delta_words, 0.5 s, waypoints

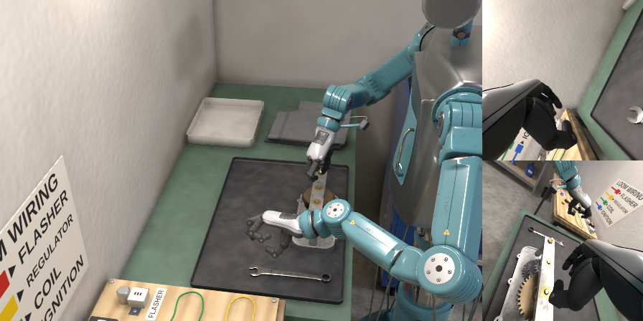R 191 934 1306, 0 100 0, -63 0 -78, 14, tips 17 27 106, 17 67 108, 7 44 74. L 15 934 1026, -55 83 -8, 76 46 -45, 17, tips 17 -25 106, 17 -69 107, 6 -44 74. Base. Camera 1089, -1 56 83, 100 3 0

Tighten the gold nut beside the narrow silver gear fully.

R left 21 down 14 near 106 ccw 31 open 1t500500500i500500500m500500500 L tipaway 0 close 1t500500500i500500500m500500500 B500500500
